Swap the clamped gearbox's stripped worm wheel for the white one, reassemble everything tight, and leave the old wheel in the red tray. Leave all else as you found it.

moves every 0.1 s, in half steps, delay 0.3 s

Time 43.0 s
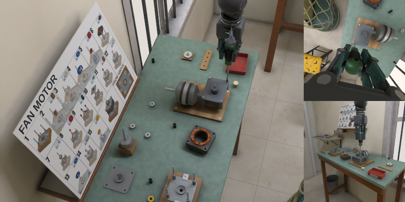C553 R539756488501600500408501538031e620645557

R502504500498444500500e503520514
R502504500498428500500e501526516
R502504500500412500500e501530518
R502504500500400498500
R502504500498396498500e505530518
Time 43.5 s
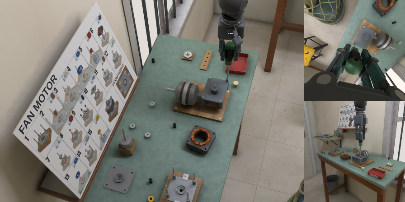C553 R539756488501600501400501507031e620647559

R504504500498394498500
R504504502498394498500e507532520
R502504502498394498500
R502504502498396498500e505530516
R502504502500394498500
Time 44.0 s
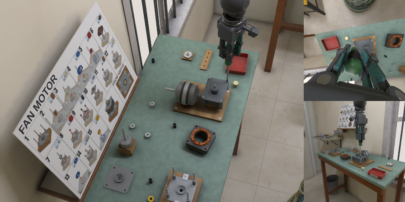C553 R540756488499600501435500424031e622653563

R502504502500394498500e503526512
R500504502500398498500
R500504502500400498500e501524510
R500504502500398498500
R500504502500400500500e500524508
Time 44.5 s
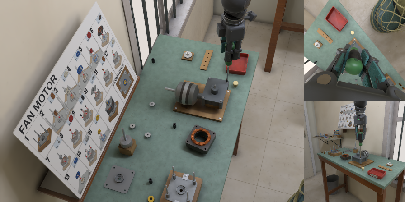C553 R540756489498600500527501404031e624660567

R498504500500400500500
R498504500500398500500e498524508
R498504500500400498500
R498504500498400498500e498520506
R498504500498398500500
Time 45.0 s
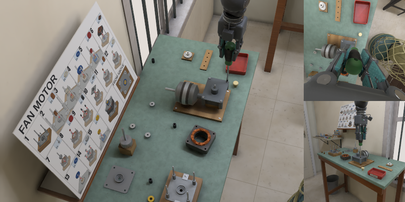C553 R540756489498600499593501464031e624666569

R498504498498398500500e498520506
R498504498500396500500
R498504498498394500500e496522504
R498504498498394500500
R500504498498394500500e498516504
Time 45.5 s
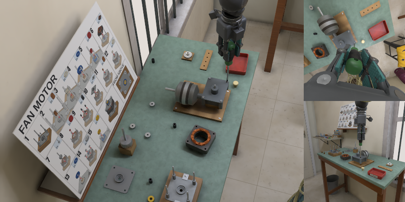C553 R539756489499600499584501555031e624670571

R500504496498396500500e494520502
R500504496498396500500
R500504496498396500500e496516502
R502502498498408500500
R502496498498446500500
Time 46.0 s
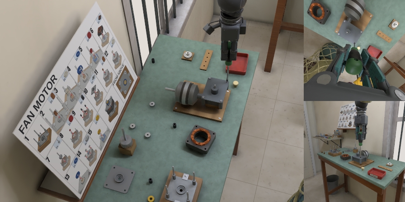C553 R539756489501600499501501600031e623674571

R500490500500496500500
R500488500500550498500e502494500
R500492500500588500500e504494500
R500496500502602500500e504490500
R500498502502602500500
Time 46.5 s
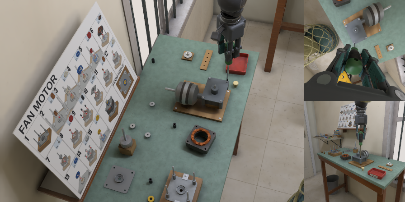C553 R539755489501600500458501591031e622675571

R500500502502600500500e504484498
R500500500502600500500
R502498500502600500500e504488498
R502498500500602500500
R502500502500600500500e506486498
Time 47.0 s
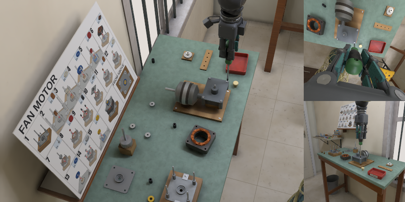C553 R539755489501600499549501587031e623672571

R502498502502600500500
R502498498502600500500e502484496
R502498498502600500500
R504500500502602500500e502484494
R502498498502602500500
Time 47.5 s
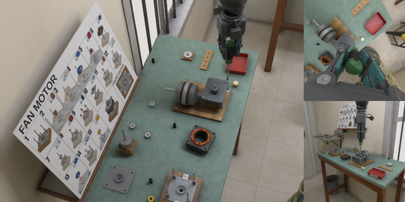C553 R539754490499600499599501511031e625667570

R502498496500600500500e498482492
R500496496500602500500
R502500498502600500500e497480490
R502500498502600500500
R500498496502602500500e495480490
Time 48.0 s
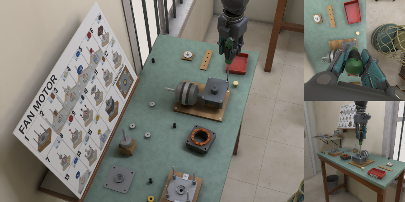C553 R540754489499600499566500425031e625663568

R500498496502602500500
R500498496500602500500e495476486
R500498498500604500500e497476486
R500500498502604500500e495476486
R498502498502606500500
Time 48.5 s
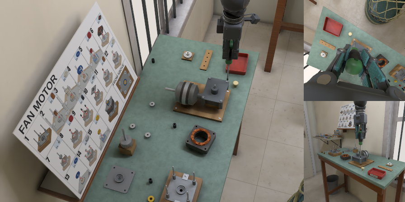C553 R540754489499600501477501403031e623656565

R498504496500594500500e493478484
R498508498500554500500
R500510500
R500508500
hold
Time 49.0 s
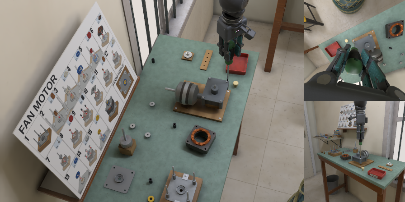C553 R540755488501600501410501457031e622650561

hold
R502504500500456500500e503516510
R502504502498410500500
R502504502498394500500e507532520
R502504502498392500500
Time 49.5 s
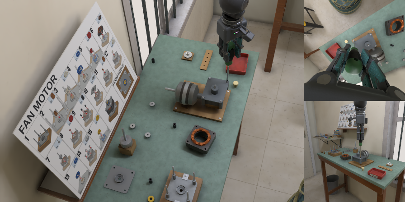C553 R540756488500600501410501456031e621649560

R502504502500394500500e505532518
R502504500500396500500
R500504502498396500500e505526514
R500504502498396498500e505530516
R500504502500396498500
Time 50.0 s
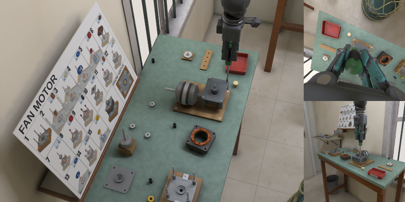C553 R540756489499600501485501401031e623656565

R500504500500396500500e503524512
R500504500500398500500
R498504502498396500500e503524510
R498504502498396498500e501526510
R498504500498396500500
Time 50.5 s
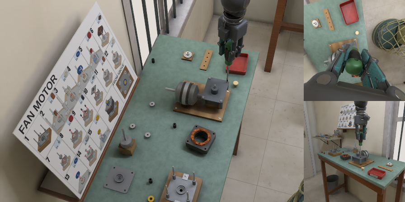C553 R540756489498600500572501430031e624662568

R498504498500396500500e496522506
R498504498500398500500
R498504498498398500500e496522504
R498504498498398500500
R500504498498398500500e496520504
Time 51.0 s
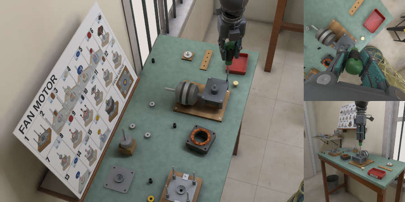C553 R539756489499600499598501518031e624667570

R500504498498396500500
R500504498498396500500e496518502
R500504496498396500500e496520504
R500504496498396500500
R500504498498396500500e496518502
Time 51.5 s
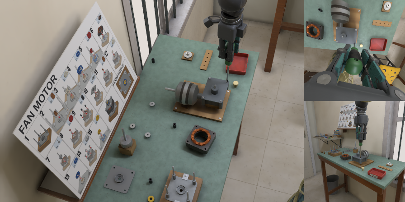C553 R539756489500600499543501590031e623671571

R502502496498400500500
R502496498498436500500
R502490498500484500500e502504502
R500488500500540500500e504498502
R500492500500582500500e504488498
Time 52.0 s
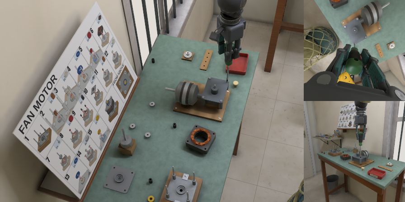C553 R539756489501600500454501589031e622674571

R500496502500602500500e504484496
R500498502502604500500e504486498
R500498502502604500500
R500498502502602500500e502486496
R502500500500600500500
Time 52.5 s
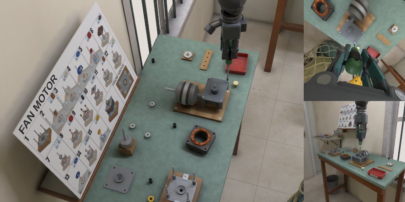C553 R539754489501600499511501599031e623673571

R502500500500600500500e504484496
R502498500502600500500e504486498
R502498500502602500500
R502498500500600500500e502482494
R502498500500602500500
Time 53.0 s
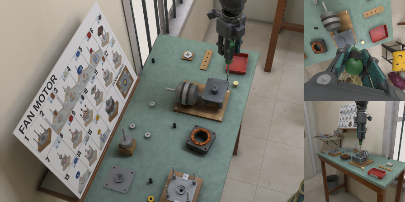C553 R539754490500600498587501549031e624669570

R502500500502602500500e500480492
R502500498502600500500e498486492
R502498496502600500500
R502498498500600500500e499478490
R502498498500602500500e500482492
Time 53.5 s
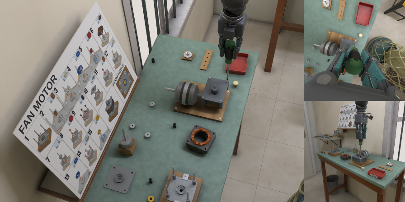C553 R540754490499600499590501457031e625664569

R502498498500602500500
R502500496502600500500e493476486
R500498494502600500500
R500498496500602500500e495476486
R500498498500604500500e495476484
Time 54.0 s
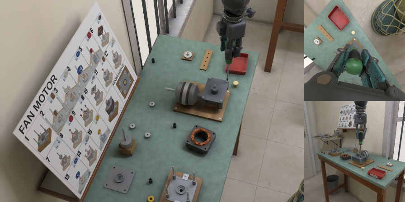C553 R540754489499600500517500402031e624658566

R500500498500606500500e495474484
R498500496502606500500e493472482
R498502498502596500500
R498508498500558500500
R500512498
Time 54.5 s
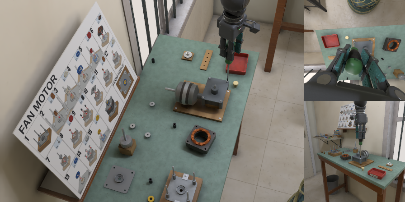C553 R540754488500600501428500430031e623651562

R500508500500502500500
hold
hold
R502502500500456500500e503520512
R502504502498412500500
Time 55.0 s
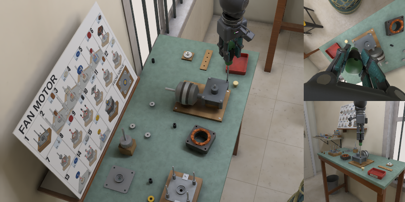C553 R540756488500600501408500460031e621647559

R502504504498396500500e507534522
R502504502498394500500e505534520
R500504500500394500500e503530516
R500504500500396500500e503528516
R500504502500398500500
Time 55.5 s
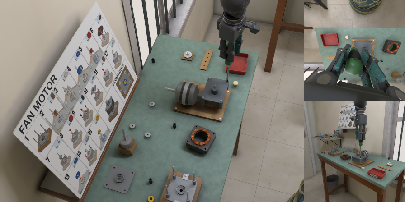C553 R540756489499600500448500414031e622652562

R500504502498398500500e505528514
R500504502498396500500
R500504502500396500500e503528512
R498504500500398500500
R498504500500398500500e498524508
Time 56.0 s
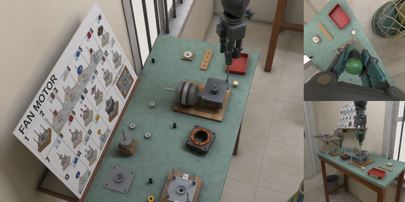C553 R540756489499600500541501409031e623659566

R498504500500396500500
R498504500498396500500e501524510
R498504500498398500500
R498504500498398500500e498524506
R498504498500396500500
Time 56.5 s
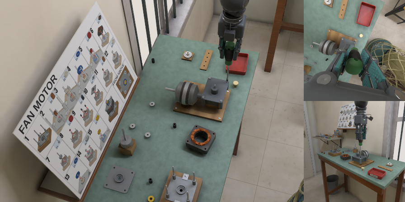C553 R540756489499600499598501481031e624664568

R498504498500396500500e496524506
R498504498498398500500
R500504498498398500500e496520504
R500504496498398500500
R500504496500396500500e496518504
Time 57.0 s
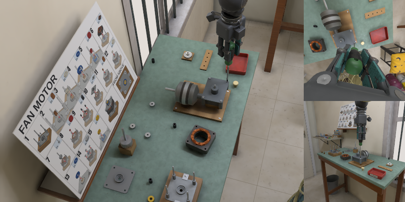C553 R539756489500600499573501569031e624669570

R500504496500396500500
R500504498498396500500e498518504
R502504498498400500500
R502496498498436500500
R500490498500484500500
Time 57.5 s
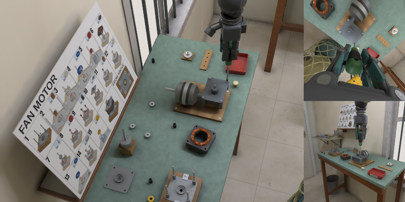C553 R539756489501600500486500599031e622673571

R500488500500540500500e502494498
R500492500500582500500e504494500
R500498502500600500500e504490498
R500500502502604500500
R500498502502604500500e502484496
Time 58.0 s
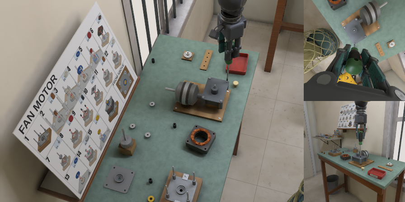C553 R539754489500600499472501596031e623673571

R502496500500602500500
R502498500500602500500e504488498
R502500502502600500500
R502500502502600500500e504484496
R502498498500600500500
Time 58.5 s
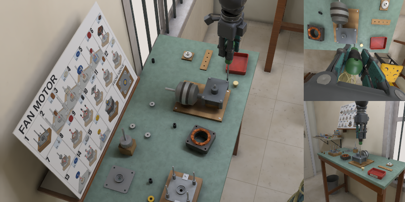C553 R539754489500600498563501577031e624669570

R502498498500600500500e502484494
R502498500502602500500
R502500500502602498500e500480494
R502498498500600500500
R502498498502600500500e500482494
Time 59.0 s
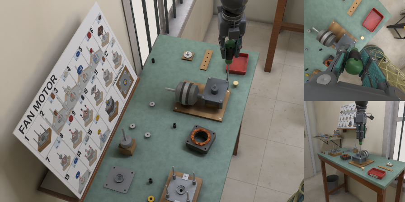C553 R540754490499600499600501494031e625665569

R502498498502602500500
R500498496500600500500e499476490
R502500496500602500500e497478488
R502498496502602500500e495478488
R500498498502600500500
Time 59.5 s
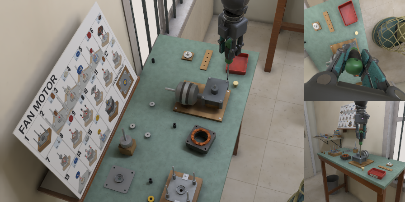C553 R540754489499600500553501415031e624659567

R500498498500602500500e495476484
R500498496500604500500
R500500496500606500500e495472482
R498500498502604500500e493474482
R498504498502594500500
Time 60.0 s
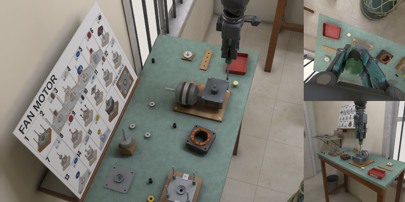C553 R540754489500600500461500408031e623652563

R498508498500558500500
R500510498
hold
R500502500500500500500
R500502500
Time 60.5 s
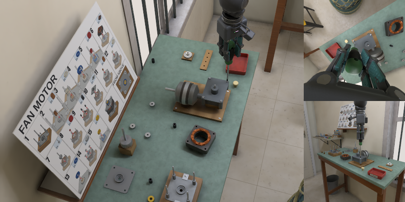C553 R540756488500600500409500459031e621645558

hold
R500502500500490500500e500510504
R502504500500452500500e503522514
R502504502500414500500
R502504502498396498500e503532520
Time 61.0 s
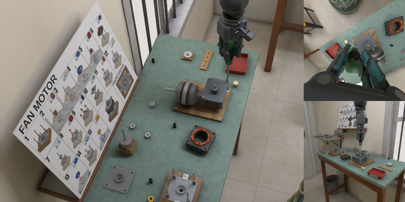C553 R540756488500600500409500459031e621646558

R500504502498392498500e503536522
R500504502500394500500e503532518
R502504502500396500500
R502504502498398500500e507526516
R500504502500398500500e503530516
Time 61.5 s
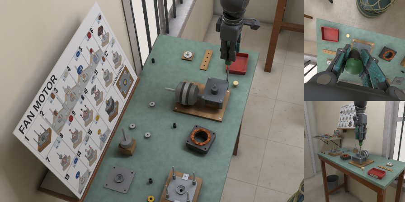C553 R540756489500600500468500405031e622652562

R498504502500396498500
R498504502500398498500e501526512
R498504500500398500500
R500504500498396500500e501528510
R498504500498398500500
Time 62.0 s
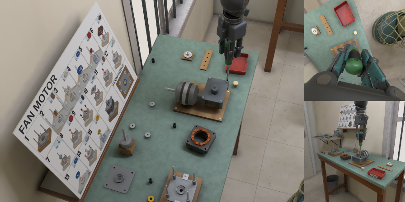C553 R540756489499600500559500419031e623658566

R498504500498398500500e501526510
R498504500498398500500
R498504500498398500500e500522508
R498504498498398500500
R498504498500398500500e496518504
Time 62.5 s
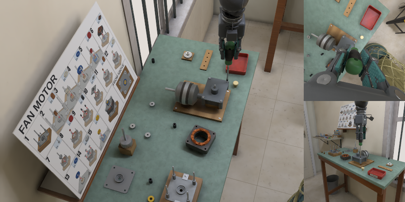C553 R539756490499600500600501501031e624664568

R500504496500396500500
R500504496498396500500e498522506
R500504496498396500500
R500504498498398498500e496518504
R500504498498396498500
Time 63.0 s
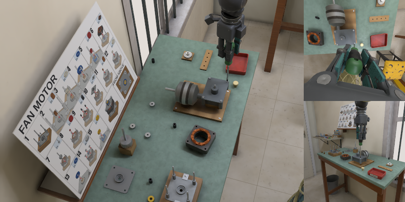C553 R539756489500600499557501582031e623668570

R502504496498394500500e498522506
R502502496498402500500
R502496498498440500500
R500490500498490500500
R500488500500546500500e504494500
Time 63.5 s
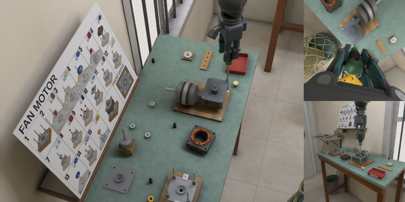C553 R539756489500600500466500594031e622673571

R500492500502586500500e502490498
R500496500502600500500e502486496
R500498502500600500500
R500498502500600500500e504484496
R500498500502600500500
